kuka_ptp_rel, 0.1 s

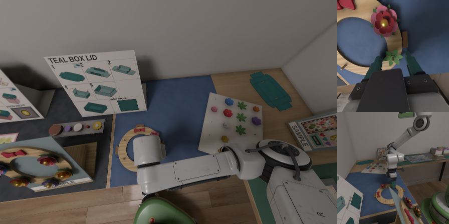R joints 11 56 -120 131 46 -93 93, 495 290 23, 0 0 -100, 58 -82 0, 67. Torso joints 480. Base. Head 29 66. Camera 495 224 576, 36 20 -91, 48 -88 0

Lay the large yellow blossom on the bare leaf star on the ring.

PTP_REL {A1 -0.08, A2 0.29, A3 0.92, A4 0.92, A5 0.82, A6 -0.91, A7 0.29}
GRIP(64.0)
